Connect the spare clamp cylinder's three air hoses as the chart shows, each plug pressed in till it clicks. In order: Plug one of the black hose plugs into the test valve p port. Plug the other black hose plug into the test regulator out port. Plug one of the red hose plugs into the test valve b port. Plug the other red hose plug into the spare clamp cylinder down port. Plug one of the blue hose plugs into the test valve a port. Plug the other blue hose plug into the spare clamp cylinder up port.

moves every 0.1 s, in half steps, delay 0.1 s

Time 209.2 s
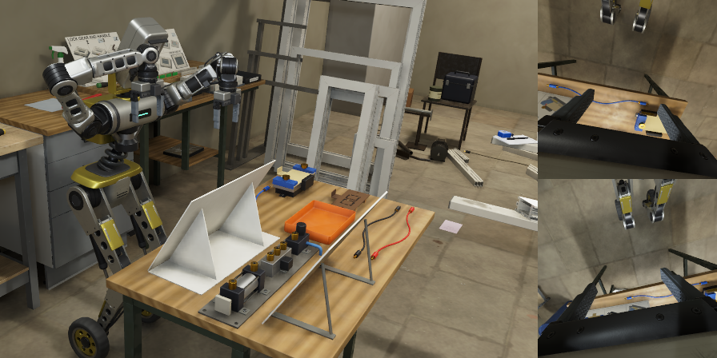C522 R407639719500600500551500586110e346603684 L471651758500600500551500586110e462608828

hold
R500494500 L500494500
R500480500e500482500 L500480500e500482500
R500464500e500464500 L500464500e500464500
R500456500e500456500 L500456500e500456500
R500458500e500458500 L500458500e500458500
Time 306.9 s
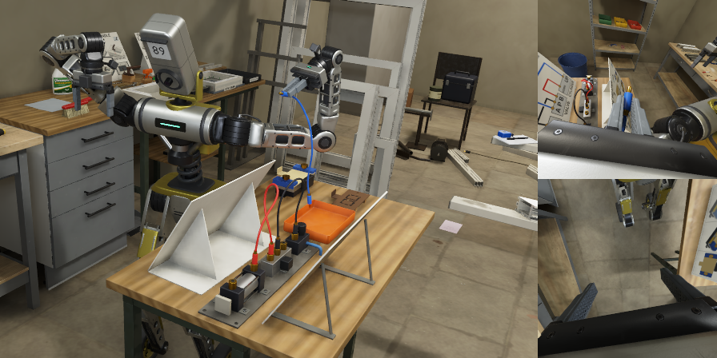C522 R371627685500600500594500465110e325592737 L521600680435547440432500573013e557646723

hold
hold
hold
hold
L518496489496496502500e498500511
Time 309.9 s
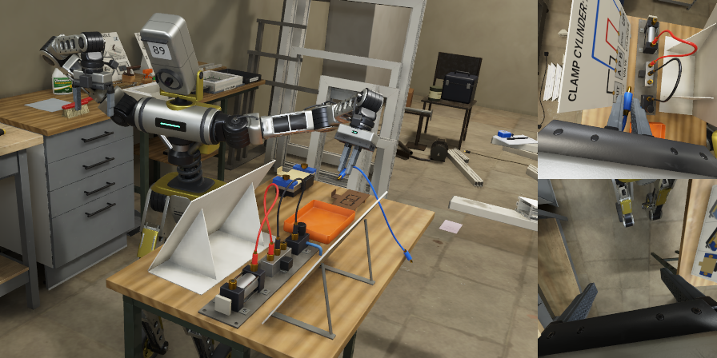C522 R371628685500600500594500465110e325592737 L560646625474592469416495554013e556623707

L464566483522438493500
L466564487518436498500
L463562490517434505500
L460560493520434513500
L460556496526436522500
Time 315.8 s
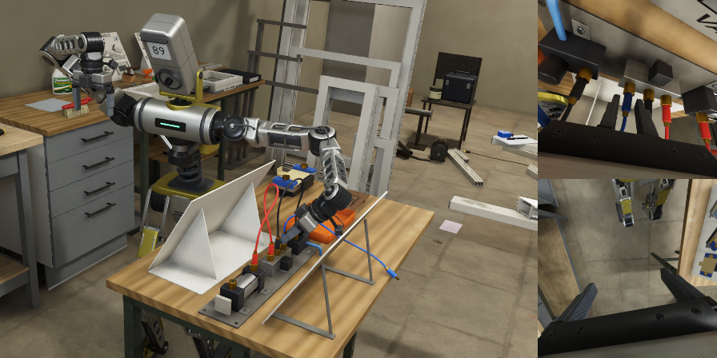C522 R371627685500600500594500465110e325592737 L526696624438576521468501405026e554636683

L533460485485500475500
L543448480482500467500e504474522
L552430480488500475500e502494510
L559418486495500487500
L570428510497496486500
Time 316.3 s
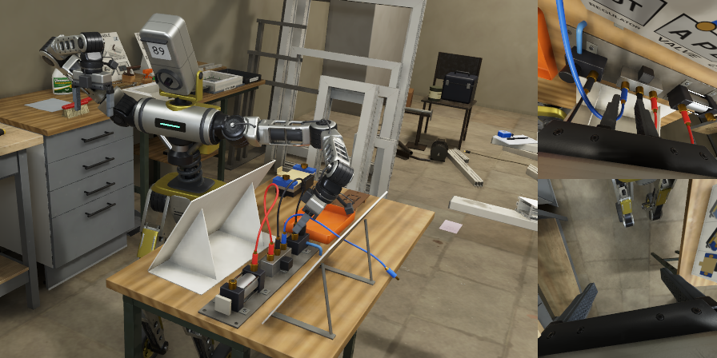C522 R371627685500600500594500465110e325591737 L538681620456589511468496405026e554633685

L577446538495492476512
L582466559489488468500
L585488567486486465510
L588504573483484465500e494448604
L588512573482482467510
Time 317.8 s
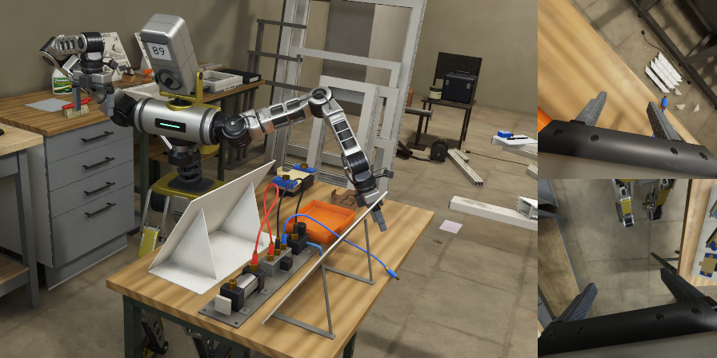C522 R371627685500600500594500465110e326592737 L603694649546589495509490401072e553613711

L503518494501496493500
hold
hold
hold
hold
L501500484496504507495
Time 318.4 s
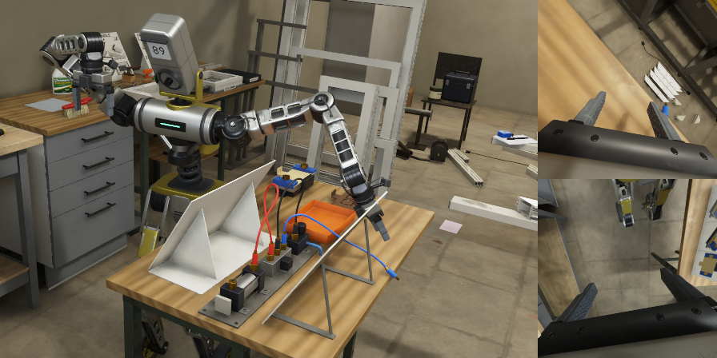C522 R371627685500600500594500465110e325592737 L604698647552585498513490401072e554615706

L505502472491508516485
L509504467485512525500
L510504466480516533489
L511502464475518536500
L511500464473522535490
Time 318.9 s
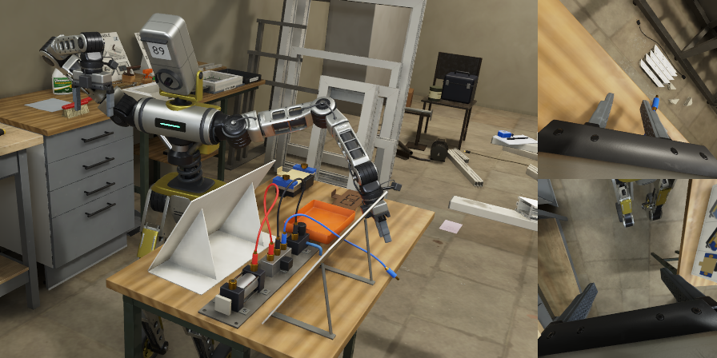C522 R371627685500600500594500465110e325592737 L606699639531593482506479402046e556623708

L515500457474528531500
L515502446478532521500
L512508434490532496500
L509516435503528473500
L504522452507518474500
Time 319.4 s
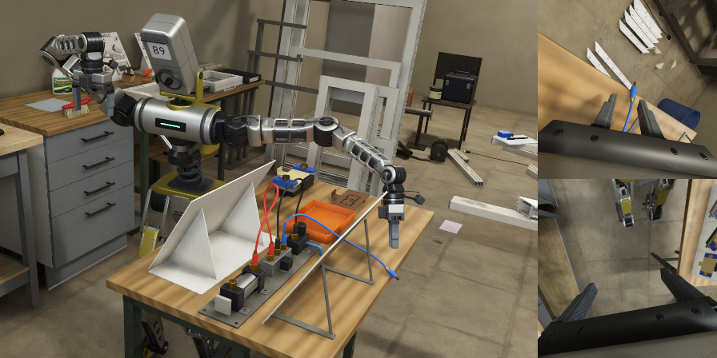C522 R371627685500600500594500465110e325592737 L610700624510592462484464408036e557635697

L499524475505508486497
L498516490501504493500
hold
hold
hold
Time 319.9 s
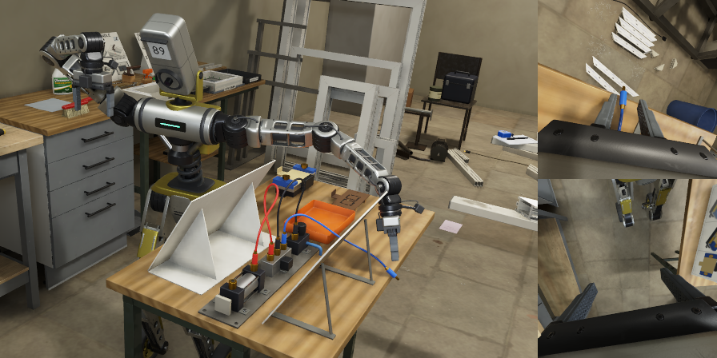C522 R371627685500600500594500465110e325592737 L610704619517592464474469409036e557636694

hold
hold
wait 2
L498518496500498503493
L495536493500496503500
L493540490501496501500
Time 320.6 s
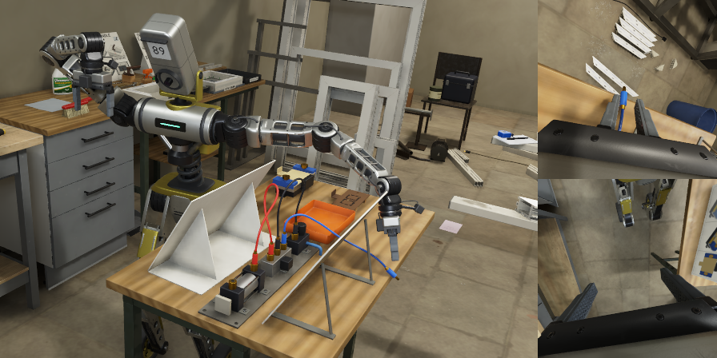C522 R371627685500600500594500465110e325592737 L609707619516592464476468408026e557637692

L495534493501496501500
L498526496
L499518499
L499510499
L499506499501500501473
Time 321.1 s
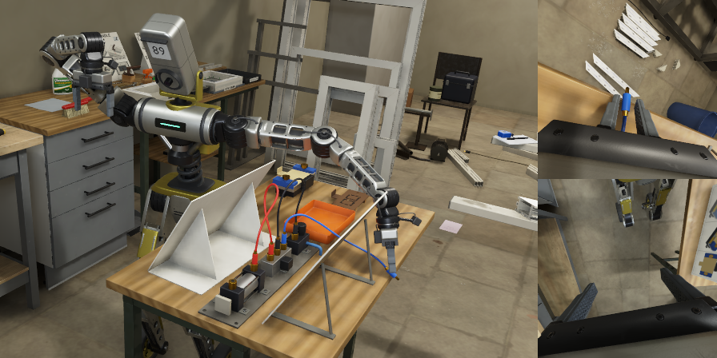C522 R371627685500600500594500465110e325592737 L608714617516592465478469408026e556639689

hold
L500500500500500500500
hold
hold
hold
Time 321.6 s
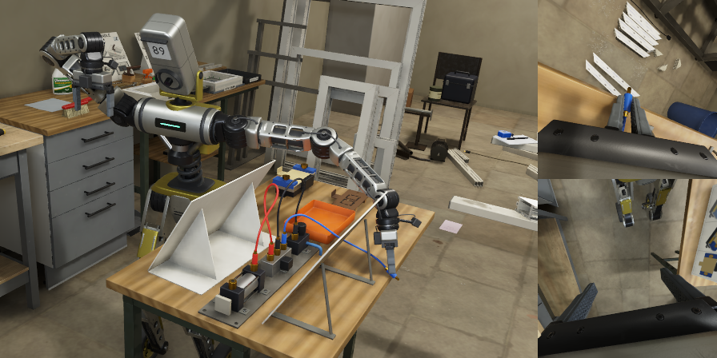C522 R371627685500600500594500465110e325592737 L608715617516592465478469408013e556640688

hold
hold
L501500501
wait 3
L502480507499502501500
L503458517495506506500
L503436532485518516500e512492549
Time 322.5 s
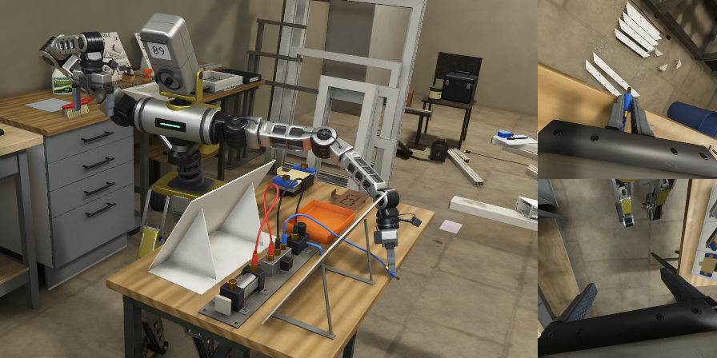C522 R371627685500600500594500465110e325592737 L609713618516592465478469408013e556639689

L497420544478528524500e511496559
L491412557481528518500e509488573
L484406567492524506500
L478402565508512488500
L475400553522500476500
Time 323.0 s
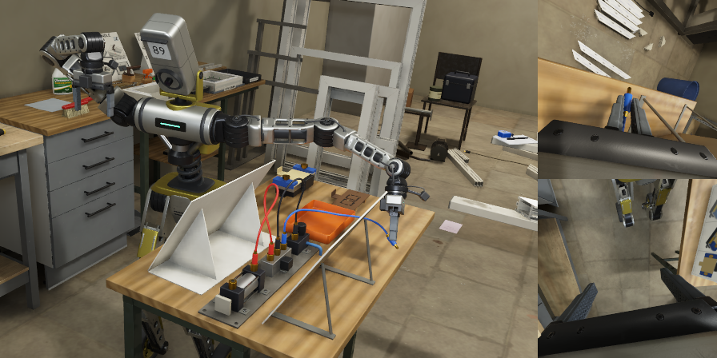C522 R371627685500600500594500465110e325591737 L607689633496588453463455419013e558630712

L466392531519494482500
L459388512511494500500
L452392493506492514500
L444398478505488524500
L435404464507486528500
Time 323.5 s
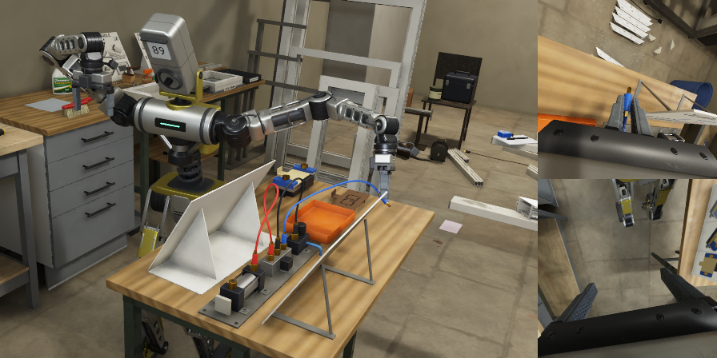C522 R371627685500600500594500465110e325591737 L596659638502593464466467412013e553613715

L426412456507484531500
L419426447508480532500
L413438438510478534500
L405454432510478534500
L402466429508476532500
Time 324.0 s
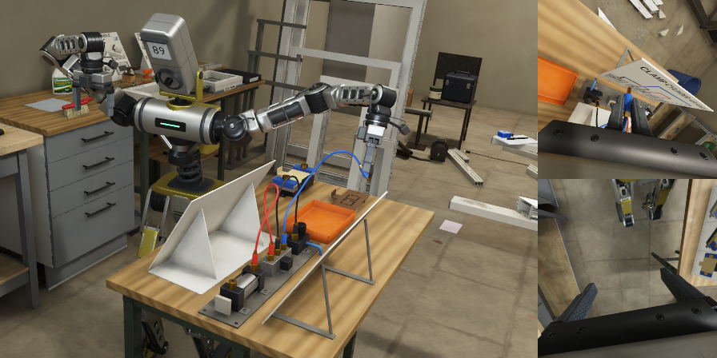C522 R371627685500600500594500465110e325591737 L574637624480594471493469405013e548605698

L402480426508474529500
L402494426507474528500
L404510425505476527500
L404520425505476524500
L405532426504476520500
